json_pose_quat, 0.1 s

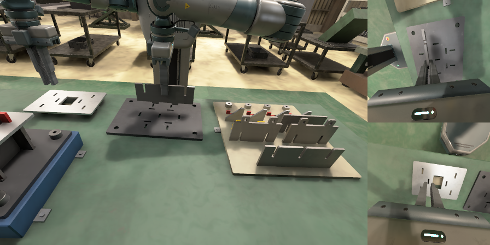R 508 -381 92, 0 0 -100, 1 100 0, 13. L 525 6 86, -10 1 -99, 99 -4 -10, 6. Camera 1072 50 358, -80 4 -60, 1 100 6
{"right": {"position": [0.508, -0.381, 0.092], "rotation": [0.000, -0.004, -1.000, -0.002], "gripper": 0.013}, "left": {"position": [0.525, 0.006, 0.086], "rotation": [0.039, -0.722, -0.690, 0.033], "gripper": 0.006}}

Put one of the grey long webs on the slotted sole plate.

{"right": {"rotation": [0.000, -0.004, -1.000, -0.001]}, "left": {"position": [0.516, -0.010, 0.070], "rotation": [0.039, -0.722, -0.690, 0.037], "gripper": 0.000}}
